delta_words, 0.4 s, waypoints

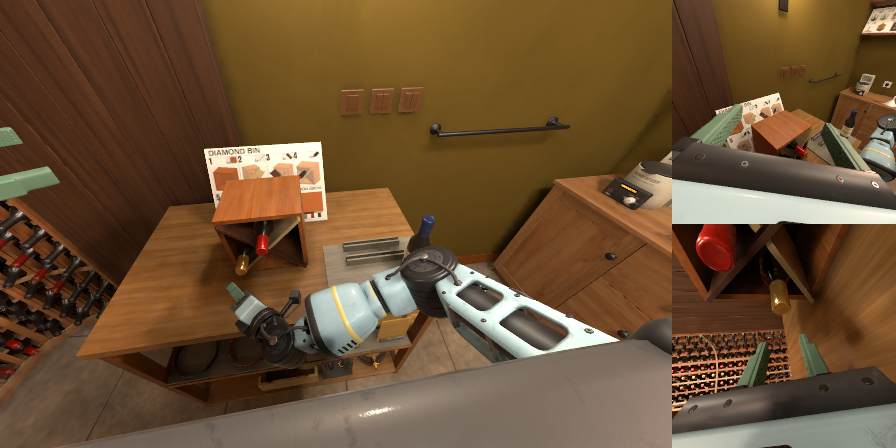R -247 517 297, -72 20 67, 31 95 6, 42. L -401 132 267, 56 11 82, 80 18 -57, 110. Base. Camera 616, 0 68 73, 100 0 0

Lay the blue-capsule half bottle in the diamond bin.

R right 66 up 37 near 25 tipnear 12 cw 10 tipleft 6 open 17 L right 0 B500500500
